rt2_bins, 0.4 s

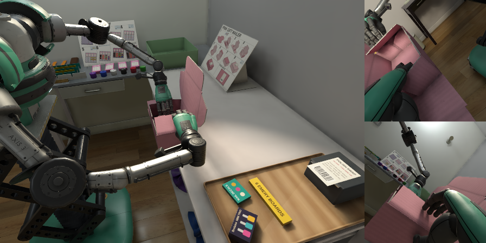R 503 -113 864, 7 68 -73, 0 73 68, 50, tips 14 14 125, 21 81 125, 5 79 125, -12 80 121, -27 82 109. L 481 139 777, 1 -3 -100, 11 99 -3, 96, tips 15 37 105, 22 -130 107, 4 -130 108, -13 -131 104, -30 -122 87. Base. Camera 364 -720 1346, 20 78 -59, 96 -27 -3

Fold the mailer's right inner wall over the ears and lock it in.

0 130 133 125 84 117 121 121 128 128 128 128 127 128 128 128 128 128 128 128 128 128 128 128 128 128 128 128 128 0 128 128 128 128 128 128 128 128 128 128 128 128 128 128 128 128 128 128
